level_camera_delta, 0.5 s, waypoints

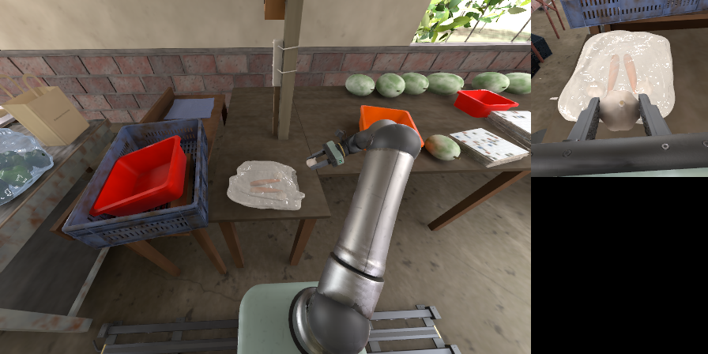R 206 541 580, -88 47 -12, -13 0 99, 46. Base. Camera 651, 0 74 68, 100 0 0

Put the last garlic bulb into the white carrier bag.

R516587501498500519490 B500500500
